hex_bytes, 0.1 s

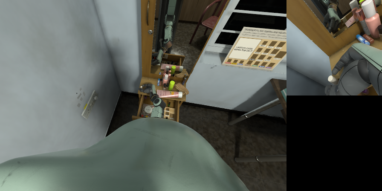R -10 810 562, -81 38 44, 55 23 80, 18, tips 19 30 149, 20 82 150, 8 52 89, -14 48 79. Base. Camera 1005, 0 86 51, 100 0 0

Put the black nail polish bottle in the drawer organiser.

8007FD7FC7D473C843D7C800800800800800800800800800800800800800800800
